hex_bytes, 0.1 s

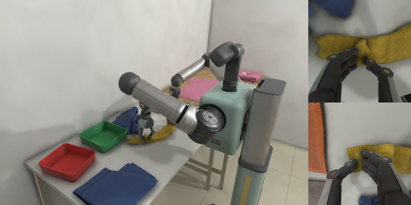R 132 743 1307, -2 100 -1, -42 -1 -91, 7, tips 0 -13 145, 23 11 147, 0 12 147, -23 12 147. L -49 740 1106, 0 100 0, 97 0 23, 10, tips 0 16 146, 23 -12 147, 0 -12 146, -23 -12 146. Base. Camera 764, 0 41 91, 100 0 0

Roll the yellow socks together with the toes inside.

800800800800800800F058008008008008008008008008008008008008037D7803800800800EEB800800800800800800800800800800800800800800800
